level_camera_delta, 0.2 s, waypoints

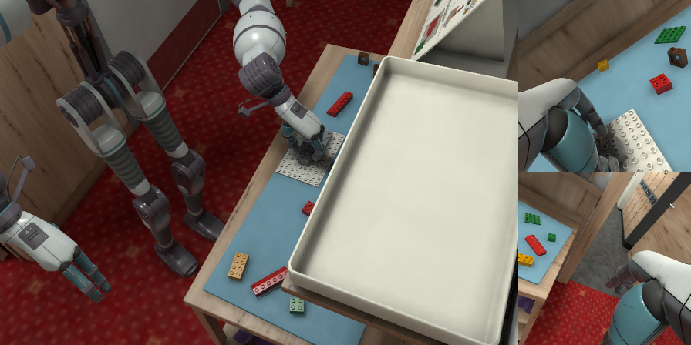R -463 847 413, 1 100 0, 79 -1 -61, 119, tips 21 -14 152, 30 130 154, 6 130 155. L 3 1036 819, 3 100 -2, -88 4 48, 20, tips 22 -31 153, 23 -87 155, 9 -56 79. Base. Camera 1096, -10 80 59, 99 12 0

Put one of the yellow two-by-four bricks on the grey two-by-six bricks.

R500500500t500500500i500500500 L522481515500502500517t500513500i499488500m500500507 B500500500
